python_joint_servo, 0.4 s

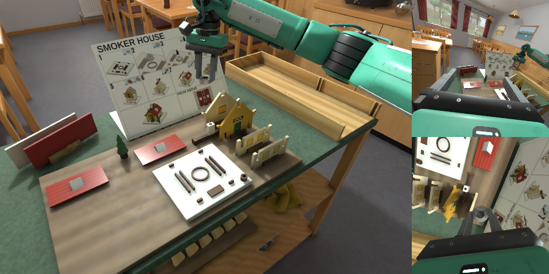R joints 78 43 -60 66 -101 106 -85, 714 -391 187, -3 11 -99, 97 26 0, 34. L joints 20 72 -17 143 32 -30 -127, 513 218 318, 82 -57 -7, -57 -82 8, 110. Torso joints 580. Base. Camera 254 121 525, 51 -57 -64, -75 -67 -1
right.servo_j([1.366, 0.742, -1.040, 1.146, -1.763, 1.846, -1.481])
right.gripper.move(0.034)
left.servo_j([0.357, 1.257, -0.302, 2.495, 0.561, -0.523, -2.221])
left.gripper.move(0.110)
torso.move(0.580)
base.move(0.000, 0.000, 0.000)

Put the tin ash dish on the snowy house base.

right.servo_j([1.380, 0.723, -1.105, 1.314, -1.702, 1.792, -0.976])
right.gripper.move(0.027)
left.servo_j([0.354, 1.257, -0.301, 2.496, 0.559, -0.522, -2.221])
